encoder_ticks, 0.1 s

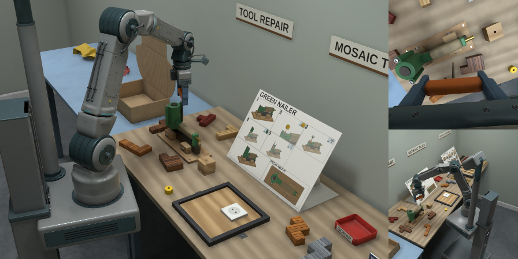R joints -39 19 1 99 0 62 44, 434 309 251, -1 -1 -100, -8 -100 1, 83. Torso joints 560. Base. Camera -5 -1241 980, 26 84 -48, 95 -30 0
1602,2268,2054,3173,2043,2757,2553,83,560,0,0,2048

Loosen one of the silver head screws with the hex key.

1547,2291,2059,3105,2043,2800,2672,73,560,0,0,2048
